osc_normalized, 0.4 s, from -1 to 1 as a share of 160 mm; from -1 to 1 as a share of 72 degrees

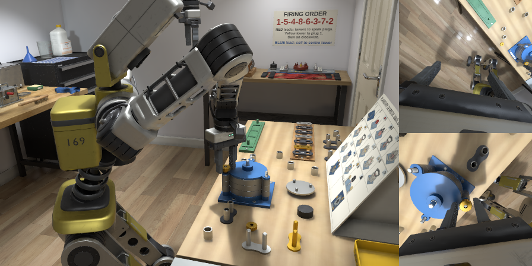R 331 -101 922, 0 0 -100, -94 -33 0, 36. L 339 340 1229, 0 0 -100, 0 -100 0, 110. Base. Camera 54 -972 1366, 21 91 -35, 97 -24 -3

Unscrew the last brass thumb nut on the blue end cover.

[0.000, 0.000, 0.000, 0.000, 0.000, -0.005, 0.95, 0.000, 0.000, 0.000, 0.000, 0.000, 0.000, -1.00, 0.000, 0.000, 0.000]
